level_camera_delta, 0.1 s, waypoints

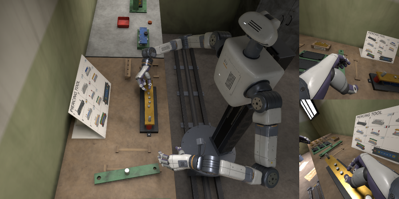R 34 1084 928, 41 63 -66, -86 1 -52, 3, tips 16 34 122, 16 62 123, 7 44 71, -10 40 63, -21 40 57. L 136 1021 486, -28 65 71, 93 0 36, 70, tips 15 -4 124, 21 -90 125, 4 -90 126, -13 -89 122, -28 -92 108. Base. Camera 1219, 3 79 61, 100 -4 0

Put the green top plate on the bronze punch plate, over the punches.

R500491502500500501511t500491502i499506502m499500502r499500502l500500501 L500501500499500499501t500500500r500500500l500501501 B500500500
